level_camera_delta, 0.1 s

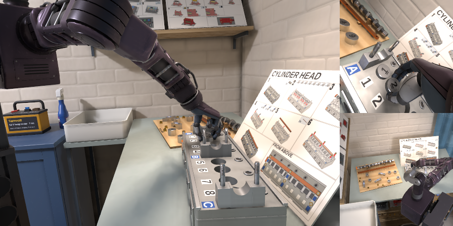R 101 212 637, 0 100 1, 94 -1 34, 30, tips 12 18 104, 20 60 105, 5 60 105, -8 36 47, -18 35 43. Base. Camera 294, -1 21 98, 100 5 0

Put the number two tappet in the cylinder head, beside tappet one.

R500500500500500500508t500495500i500505500m500505500r500500500l500500500
